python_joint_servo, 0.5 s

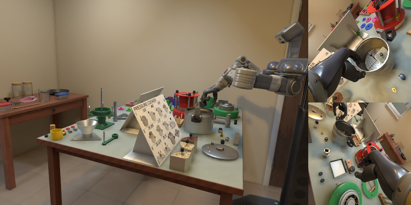R joints 93 83 -57 108 108 -89 -19, 369 -340 292, 0 1 -100, 79 61 0, 6, tips 15 32 125, 16 61 125, 6 44 74, -10 40 66, -22 39 59. L joints 39 97 -88 114 63 -71 64, 470 72 205, 3 0 -100, -96 28 -2, 30, tips 15 -24 124, 24 -69 125, 7 -70 126, -10 -40 66, -22 -39 60. Torso joints 559. Base. Camera 369 1457 493, 32 -92 -21, -94 -33 4
right.servo_j([1.616, 1.456, -0.987, 1.890, 1.886, -1.550, -0.329])
right.gripper.move(0.006)
right.move_thumb(0.015, 0.032, 0.125)
right.move_index(0.016, 0.061, 0.125)
right.move_middle(0.006, 0.044, 0.074)
right.move_ring(-0.010, 0.040, 0.066)
right.move_little(-0.022, 0.039, 0.059)
left.servo_j([0.684, 1.693, -1.528, 1.988, 1.098, -1.236, 1.123])
left.gripper.move(0.030)
left.move_thumb(0.015, -0.024, 0.124)
left.move_index(0.024, -0.069, 0.125)
left.move_middle(0.007, -0.070, 0.126)
left.move_ring(-0.010, -0.040, 0.066)
left.move_little(-0.022, -0.039, 0.060)
torso.move(0.559)
base.move(0.000, 0.000, 0.000)

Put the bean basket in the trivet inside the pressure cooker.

right.servo_j([1.615, 1.458, -0.986, 1.889, 1.887, -1.550, -0.328])
right.move_index(0.015, 0.062, 0.125)
right.move_middle(0.006, 0.043, 0.074)
right.move_little(-0.021, 0.039, 0.059)
left.servo_j([0.965, 1.655, -1.600, 2.099, 0.987, -1.301, 1.323])
left.move_thumb(0.015, -0.025, 0.124)
left.move_middle(0.007, -0.070, 0.125)
left.move_little(-0.021, -0.039, 0.060)
torso.move(0.558)
